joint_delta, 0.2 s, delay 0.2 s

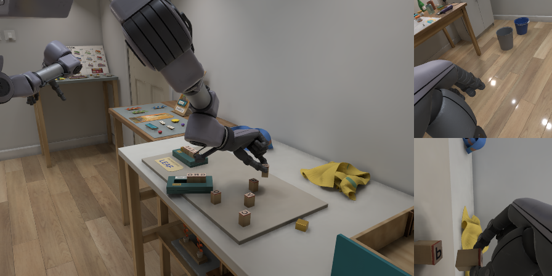R joints -42 51 105 137 46 -123, 271 -584 90, 16 -74 -65, 98 5 19, 8, tips 13 28 124, 21 58 125, 5 43 66, -12 41 58, -27 38 54. L joints -12 -9 115 -48 -99 111, 319 349 175, 29 9 -95, 44 -90 5, 96, tips 15 12 123, 26 -105 124, 5 -106 125, -16 -106 122, -40 -102 103. Torso joints 660. Base. Camera -553 -830 458, 84 44 -32, 46 -89 0

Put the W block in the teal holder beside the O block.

R416425634451519379492t504519495i498481492m500501498r500501498l500501498 L500500500499500500500 B500500500
